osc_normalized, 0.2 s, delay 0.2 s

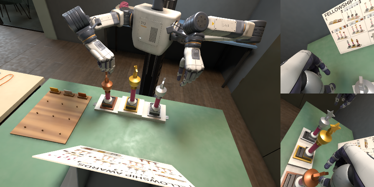R 597 8 1041, 0 0 -100, -8 100 0, 10, tips 15 29 125, 15 64 126, 7 43 74, -10 40 66, -22 39 60. L 506 330 1074, 3 -8 -100, -80 -60 3, 11, tips 15 -29 125, 16 -65 125, 7 -43 74, -10 -40 66, -21 -39 60. Base. Camera 1009 351 1417, -67 -26 -69, -46 88 12

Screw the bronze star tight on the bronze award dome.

[-0.001, -0.003, -0.025, -0.013, 0.004, -0.195, 0.96, 0.001, 0.015, 0.005, 0.002, -0.012, 0.005, 0.000, 0.000, 0.000, 0.000, 0.000, 0.000, 0.000, 0.000, 0.006, 0.000, 0.000, 0.000, 0.000, 0.000, 0.000, 0.78, 0.000, 0.000, 0.000, 0.000, 0.000, 0.000, 0.000, 0.000, 0.000, 0.000, 0.000, 0.000, 0.000, 0.000, 0.000, 0.000, 0.000, 0.000]
